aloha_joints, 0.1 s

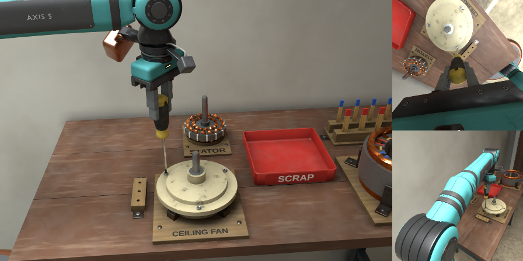R joints -29 -3 94 2 91 -133, 542 280 229, -5 2 -100, -30 -95 -1, 31. Camera 841 -394 639, -26 80 -53, 95 30 -3
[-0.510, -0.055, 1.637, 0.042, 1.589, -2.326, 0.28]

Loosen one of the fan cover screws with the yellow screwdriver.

[-0.512, -0.051, 1.629, 0.037, 1.605, -2.367, 0.20]
